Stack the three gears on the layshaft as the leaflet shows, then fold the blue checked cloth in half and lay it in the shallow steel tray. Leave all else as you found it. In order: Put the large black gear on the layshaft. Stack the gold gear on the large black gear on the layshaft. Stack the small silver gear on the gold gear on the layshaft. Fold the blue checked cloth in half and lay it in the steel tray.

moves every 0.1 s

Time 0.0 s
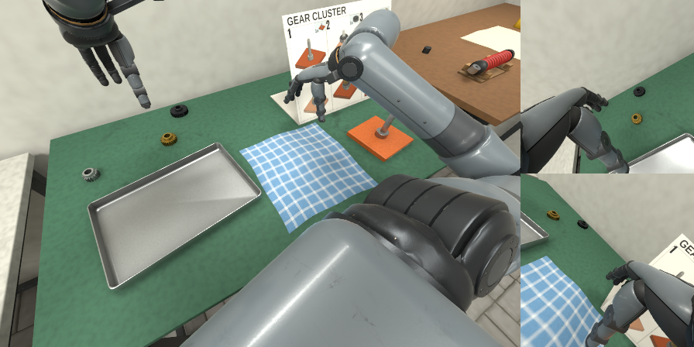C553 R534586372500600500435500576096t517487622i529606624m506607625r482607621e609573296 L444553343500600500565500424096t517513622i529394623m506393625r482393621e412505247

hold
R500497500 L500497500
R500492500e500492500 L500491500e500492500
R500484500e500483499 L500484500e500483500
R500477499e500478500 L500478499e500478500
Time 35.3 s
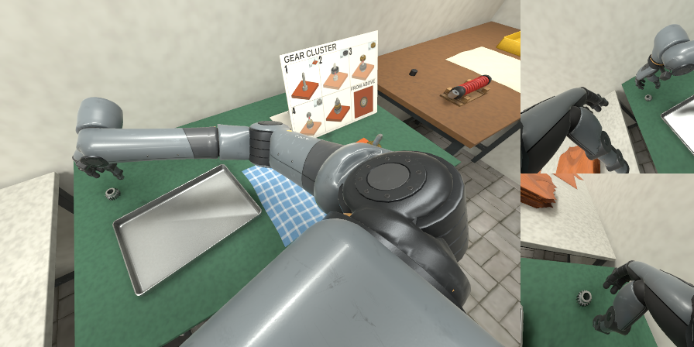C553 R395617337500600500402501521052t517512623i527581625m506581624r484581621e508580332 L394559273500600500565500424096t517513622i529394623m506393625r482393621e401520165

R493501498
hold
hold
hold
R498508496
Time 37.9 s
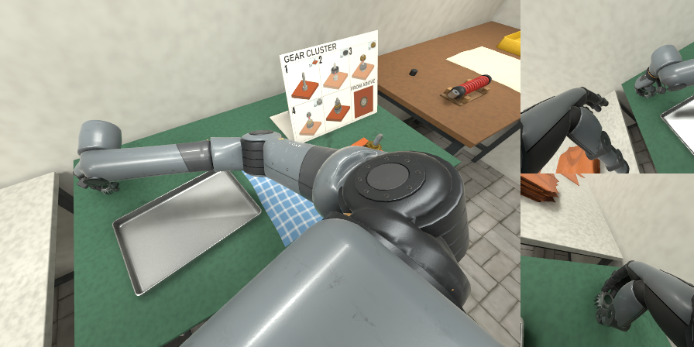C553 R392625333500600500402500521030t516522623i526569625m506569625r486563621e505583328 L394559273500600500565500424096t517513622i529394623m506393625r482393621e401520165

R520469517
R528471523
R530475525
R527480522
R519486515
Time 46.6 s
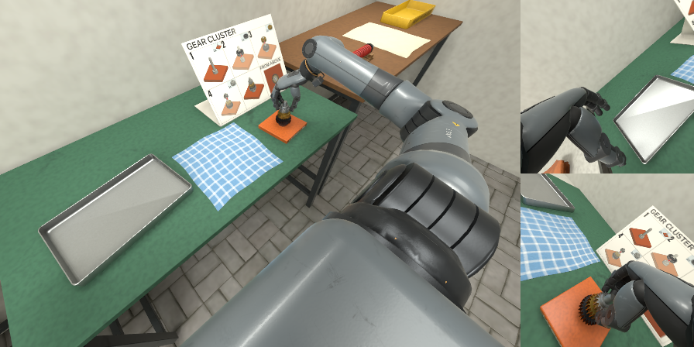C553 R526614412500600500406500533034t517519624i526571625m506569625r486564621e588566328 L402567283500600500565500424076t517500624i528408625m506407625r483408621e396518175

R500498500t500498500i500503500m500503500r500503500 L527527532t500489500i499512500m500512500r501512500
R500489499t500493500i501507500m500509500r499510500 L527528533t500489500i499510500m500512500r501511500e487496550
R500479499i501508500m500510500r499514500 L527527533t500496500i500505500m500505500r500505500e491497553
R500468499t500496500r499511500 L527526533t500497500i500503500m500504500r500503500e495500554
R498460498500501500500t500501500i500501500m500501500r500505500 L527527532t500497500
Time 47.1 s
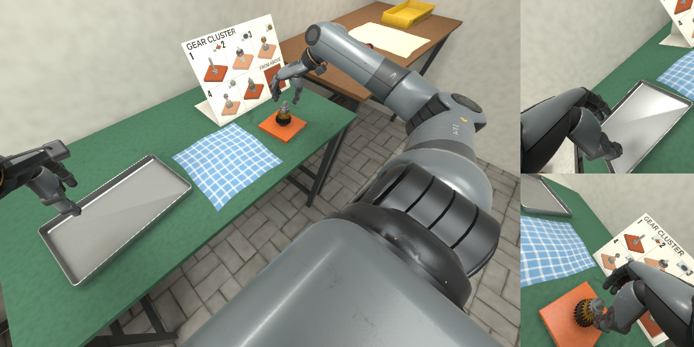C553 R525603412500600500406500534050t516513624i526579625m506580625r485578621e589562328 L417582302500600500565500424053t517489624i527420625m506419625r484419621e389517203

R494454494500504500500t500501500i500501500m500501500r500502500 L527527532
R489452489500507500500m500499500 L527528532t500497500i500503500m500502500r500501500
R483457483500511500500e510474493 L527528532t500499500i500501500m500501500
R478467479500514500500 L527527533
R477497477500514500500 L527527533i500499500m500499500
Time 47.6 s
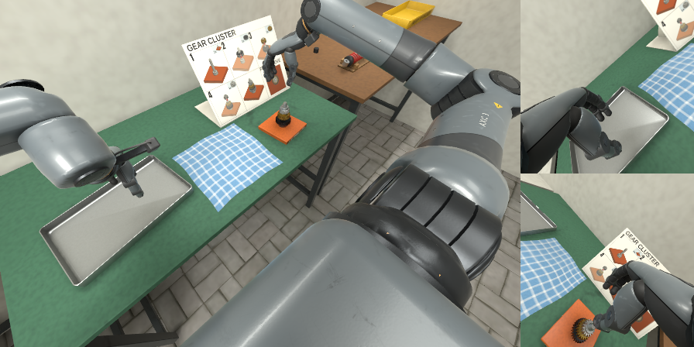C553 R517583404501600501414500551049t517514624i527579625m506579625r485579621e593551326 L432599320500600500565500424049t517486624i526421625m506421625r484420621e393523232

R477528478499513500500m500501500 L526528533500499501500
R478544481499512501500 L526528534
R481548483500510501500 L527527534501500500500
R482548482500510500500 L527527533
R482546482500510500500 L525525531
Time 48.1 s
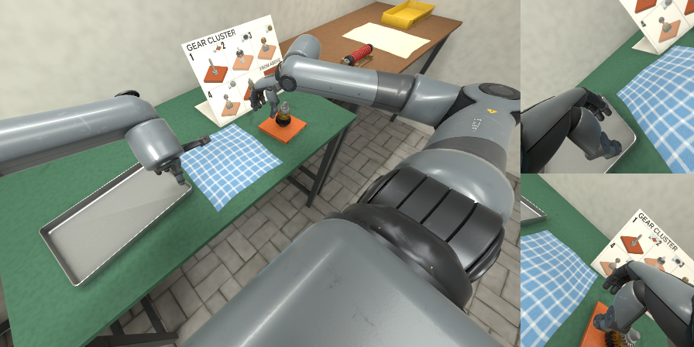C553 R506607393501600500427501568049t517514624i527579625m506580625r485579621e596555323 L447614338500600499565500424049t517486624i526421625m506420625r484420621e405534255

R483541483500509501500 L522522527
R486536486500508501500 L518519523
R489525491501505500500e496517501 L512513517
R494515494501503500500 L507508510
R497506497 L503503504
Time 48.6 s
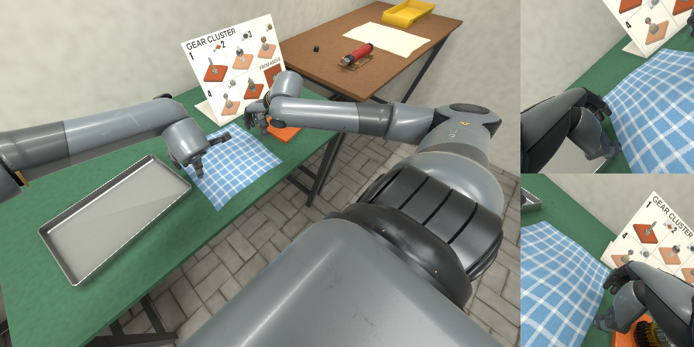C553 R500621387500600500434500575049t517514624i527579625m506580625r485579621e594564323 L455621348500600500565500424049t517486624i526421625m506420625r484420621e416541265

hold
hold
hold
R495507502 L499508505500499500500
R488516504500499500500 L498516511
R485521506500498500500 L497521514500499500500
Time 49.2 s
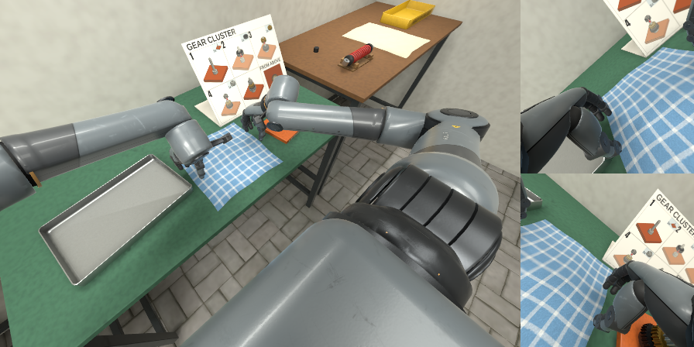C553 R498624389500600500434500575049t517514624i527579625m506580625r485579621e591568324 L455625350500600500566500425049t517486624i526421625m506420625r484420621e418544267

R485522506500498500500 L497522515500498500500
R490520503 L499520509
R496516501 L500516503
R500513499500500500500 L500513500
R500511499 L500511499
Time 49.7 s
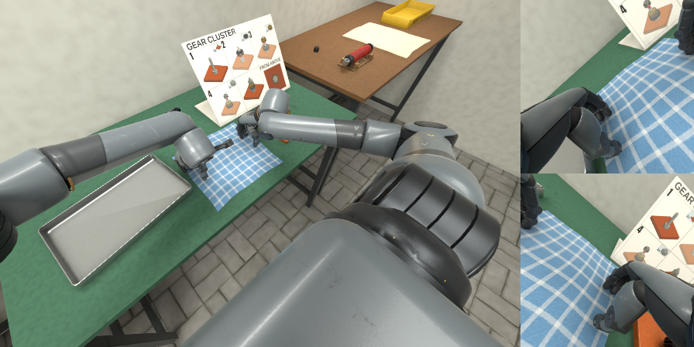C553 R493634390500600500433500574049t517514624i527579625m506580625r485579621e586576325 L454634355500600500567500426049t517486624i526421625m506421624r484420621e422550269

R500508500 L500510499
Rm500499500
Rt501499500 Lt499500500
hold
Lt499500500m500501501
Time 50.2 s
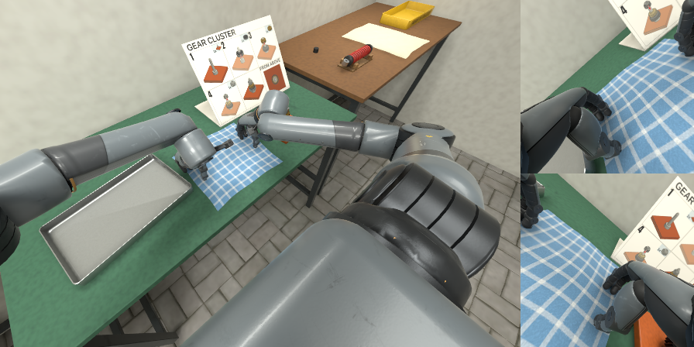C553 R493634391500600501433499574049t516514623i527579625m506580624r485579621e586576326 L454634356500600501568500426049t517486624i527421625m506420624r484420621e422550270

R501505501500500501500t502500500 L500507500500500501500
R501503501501500501500t501503500i500497500m500497500r500497500 L500504500501500502500t499497500i500503500m500503501r500503500
R500503501501500501500t501505500i500495500m500495500r500495500 L499504500t500495500i500505500m500505500r500505500
R499503501m500495500 L498504501m500506500
R498503502501500501500i500495500m500495500r500495500 L497504502i500505500m500506499r500505500
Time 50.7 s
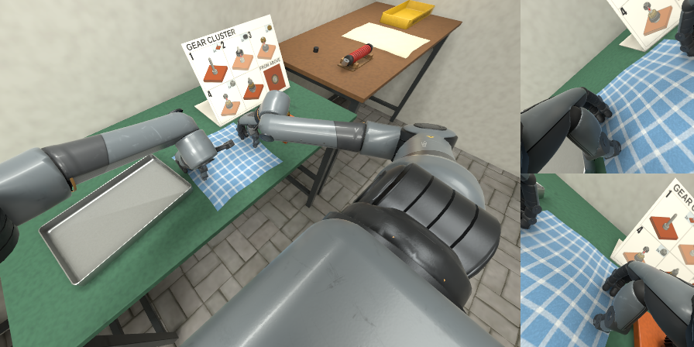C553 R493634391499600502432498574044t517514623i526575625m506575624r485575621e586576326 L454634355499600502568502426044t516486624i526425625m506425625r485425621e422550270

R497503503t500501500i500495500m500495500r500495500 Li500505500m500506500r500505500
R497503504t500501500i500495500m500495500r500495500 L496504503501500501500i500505500m500505500r500505500
R498504504i500495500m500495500r500495500 L496504503t500494500i500505500m500505500r500505500
R498504503t500502500i500495500m500495500r500495500 L495504503t501498500i500505500m500505500r500505500
R498504503501500501500i500495500m500495500r500495500 L495504504i500505500m500505500r500505500
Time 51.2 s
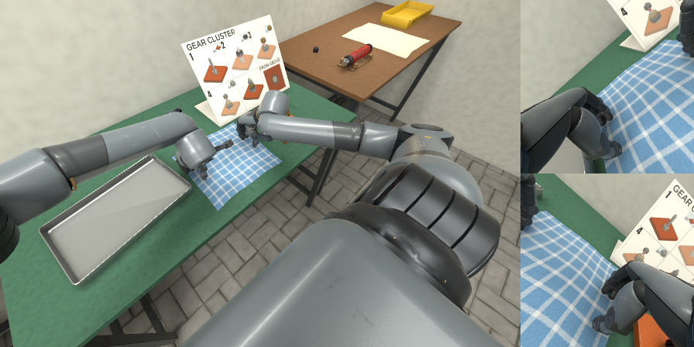C553 R492634392498600502432497574041t516510623i525567625m506567625r486567621e585577326 L453634356499600502567502426040t517489624i525433625m506433625r486432621e422550270

R498504504i500495500m500495500r500495500 L495505504501500501500i500505500m500505500r500505500
R498504504i500495500m500495500r500495500 L496504503t500496500i499505500m500505500r500505500
R498504504t501505500i500495500m500495500r500495500 L496504503501500502500i499505500m500505500r500505500
R498504504t501505500i499495500m500495500r500495500 L495504504t500495500i499506500m500505500r500505500
R497504504501500501500i499495500m500495500r500495500 L495505504t500495500i499506500m500506500r500505500
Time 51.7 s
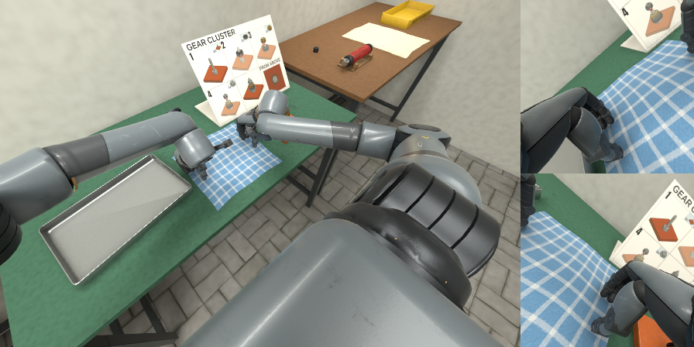C553 R491634393498600503432496574037t517506623i525560625m506559625r486560621e584578326 L452634357498600502567503426037t516494624i525441625m506440625r486440621e423550270

R497504504i499494500m500495500r500495500 L495505504501500501500i499506500m500506500r500505500
R497504504t500507500i499494500m500495500r500495500 Lt500494500i499506500m500506500r500506500
R497504504i499494500m500495500r500495500 L495505503i499507499m500506499r500506500
R497504504501500501500i499494500m500495500r500495500 L496505503501500501500i499507499m500506499r501506500
R497504504i499494499m500495500r500495500 L496505503i499506499m500506500r501506500
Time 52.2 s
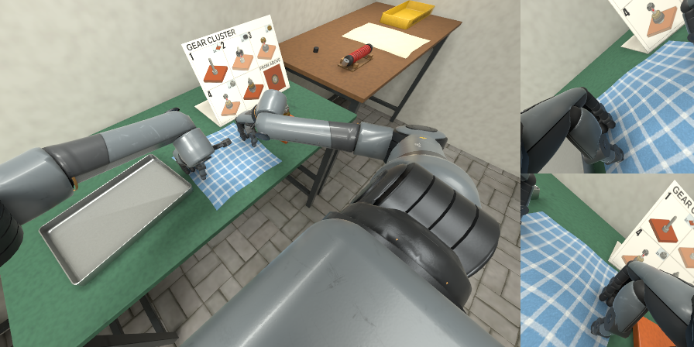C553 R490634394497600504433496574031t516504623i524552625m506552625r487552621e583578327 L451634358498600503567504426030t516496623i524450625m506449624r487448621e423550270

Rm500495500r500495500 L495505503501500502500m500505500r500505500
R497504504501500501500t501516500i500495498m500498499r500496500 L495505504t501484500i500504499m500501499
R497503505t502524499i499492497m500496498 L495504504t502476499i499507498m500503498
Rt502530497i499490496m500495497 Lt502468496i499510495m500505497
R498503503t502525496m500494498 L495503503t502470496m500506498
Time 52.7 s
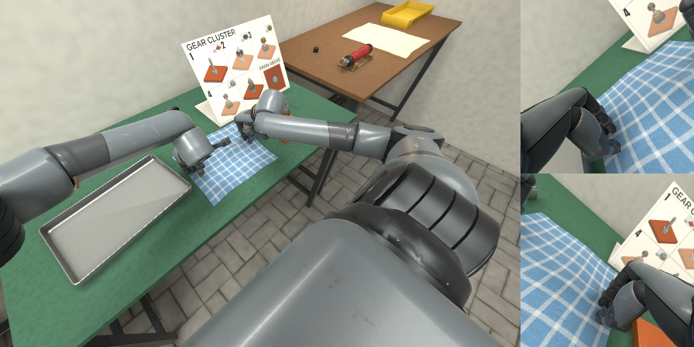C553 R489634395497600504432495574000t517526622i523540621m506545623r487548621e583579327 L450634359497600503567505426004t516478623i523460620m506455622r487452621e423550270

R499502502500500501500t502519496 L496502502t502477496i500504498
R500500501 L498500501t501488498
Rt501511497 Lt501489498
Rt501511497
R500500500 Lt502490497
hold
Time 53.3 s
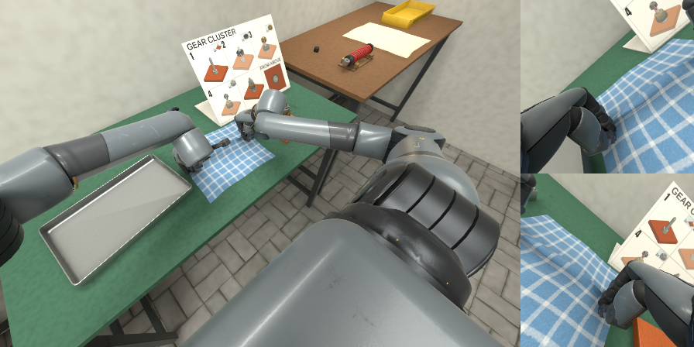C553 R489634394496600504433494574000t517531622i523541621m506544623r487548621e583579326 L450634359496600504567506426000t516468622i523458621m506457622r487452621e424550270

R500500501t502511497 L499499501
R500499502 L499497501
R500493501 L499492501
R499485500 L500485501
R499477500 L500477500
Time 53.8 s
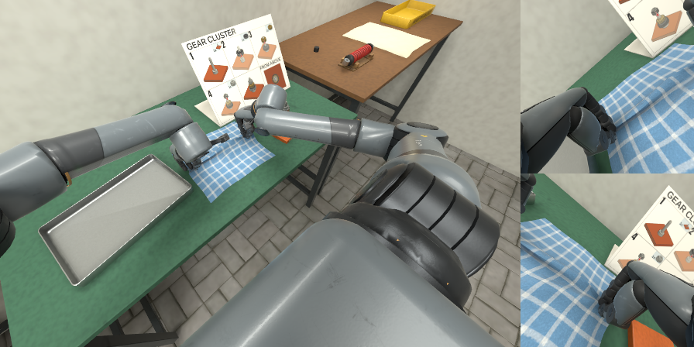C553 R489629395496600504433494574000t517532622i523542622m506545623r487548621e584577326 L450629359496600504567506426000t516468621i523458622m506457622r487452621e423548269

R500472499 L500472500501500500500
R500471499 L501471500t500497502i500495502m500496503
R499473499501500501500 L501473500
R500477500 L501478500t500496502i501492503m500492502r500496500
R500484500500500500500 L500484500500500501500t501494500
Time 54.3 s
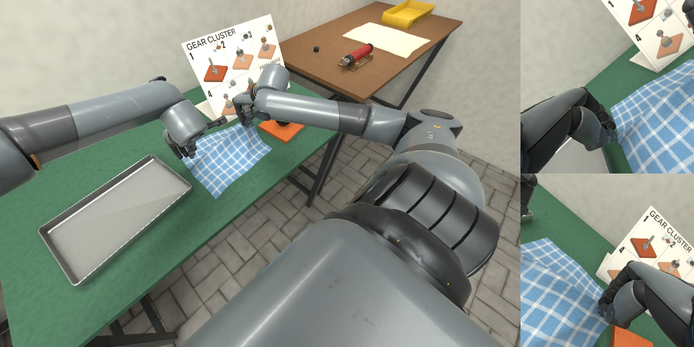C553 R489615394495600505433493574000t517533622i523542622m506545623r487548621e586571328 L450615359496600505567507426000t516466624i524451624m506452624r487451621e421540268

R499491500 L499492500t501493500
Lt500493500
R500500500 L500500500t500497500
Lt501492497i500505498m500502499
Lt501489496i499507497m500503499
L500500500t501489496
Lt501496499i500503499m500501500
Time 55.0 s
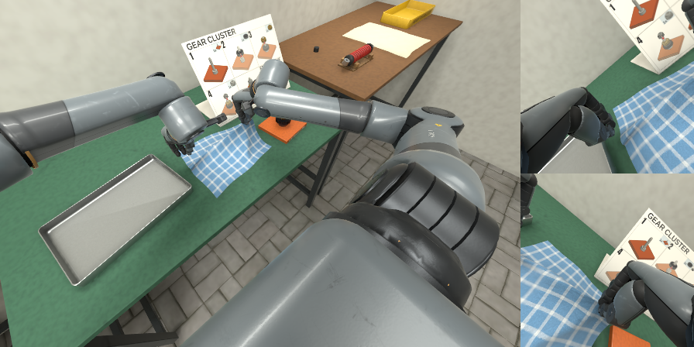C553 R489614394495600505433493574000t517533622i523542622m506545623r487548621e586570328 L450614359495600505567507426000t516459623i524449625m506450624r487449621e420539268

L500503500t501500499i500499499m500497500r500497500
L500506501499500499500t500511500i501488501m500487501r499489500
L500508503t500519501i502477501m500477501r498478501
L500509503499500499500t500523501i502478501m500476501r498477500
L500510503499500499500i501485499m500484499
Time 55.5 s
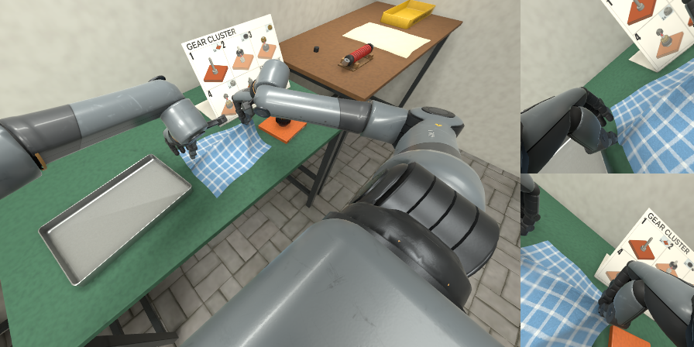C553 R489614394495600505433493574000t517533622i523542622m506545623r487548621e586570328 L450617360496600504567505426029t517475624i526430626m506429625r485429622e422541269

L500510503499500499500i501493499m500493499
L500509502499500499500
L500508503499500499500
L500509503499500499500
L500509503499500499500
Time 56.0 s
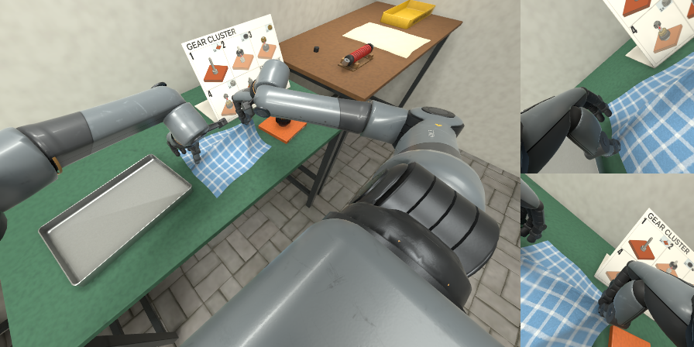C553 R489614394495600505433493574000t517533622i523542622m506545623r487548621e586570328 L450622362498600501567502426045t516484624i526423625m506422624r485422621e424545270

L500509502499500499500
L500509502
L500512501500500499500
L500516501
L500518500
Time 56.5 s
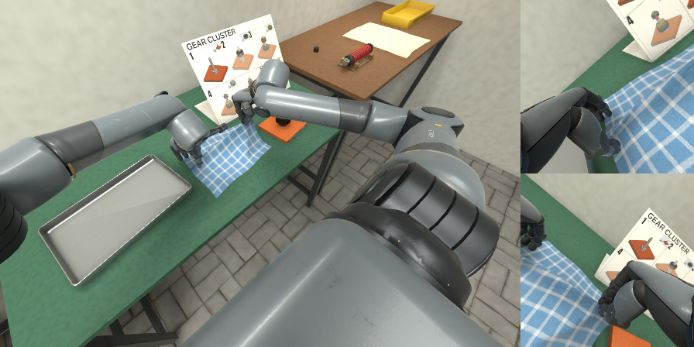C553 R489614394495600505433493574000t517533622i523542622m506545623r487548621e586570328 L450629363500600500567500426045t516484624i526423625m506422624r485422621e426549271

L500516500
L500514500
L499512500
L500509499
hold
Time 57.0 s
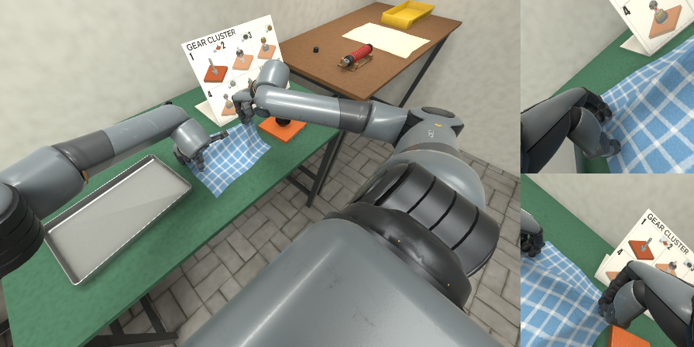C553 R489614395495600505433493574000t517533622i523542622m506545623r487548621e585570329 L450634364500600501568500426045t516484624i526423625m506422624r485422621e427553272

Lt501500500
hold
hold
R499500501 L500506499500500501500i500499500
L500503499501500502500t501497500i500502500m500502501r500503500
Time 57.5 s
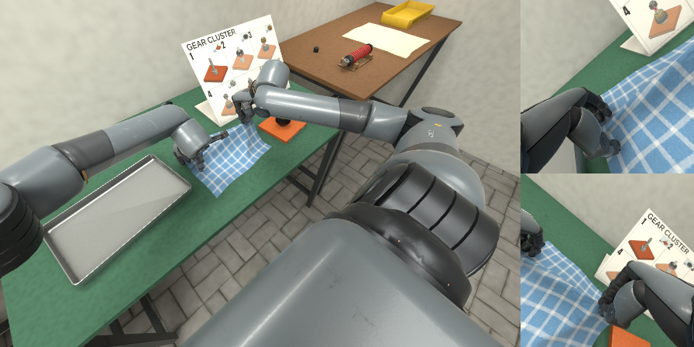C553 R489614394495600505433493574000t517533622i523542622m506545623r487548621e586570329 L450634363500600501568501426045t516484623i526423625m506422624r485422621e427552271

L499503500t500495500i500505500m500504500r500505500
L498503501m500505500r500506500
L498503502i500505500m500505500r501506500
L497503502501500501500t501499500i500505500m500505500r501506500
L497503502t501499500i500505500m500505500r501506500
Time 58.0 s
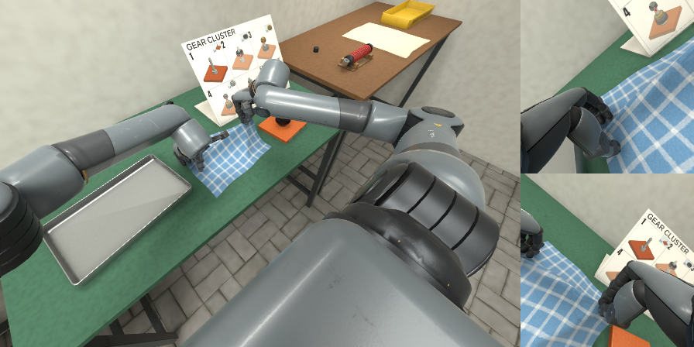C553 R489614394495600505433493574000t517533622i523542622m506545623r487548621e585570329 L450634364499600502568502426040t516486624i526430625m506429625r485431621e427552271

L497503503i500505500m500505500r501506500
L497504503501500501500i500505500m500505500r501506500
L497504502501500502500t501497500i500505500m500505500r501506500
L497504502i500505500m500505500r501506500
L497504503i500505500m500505500r501506500
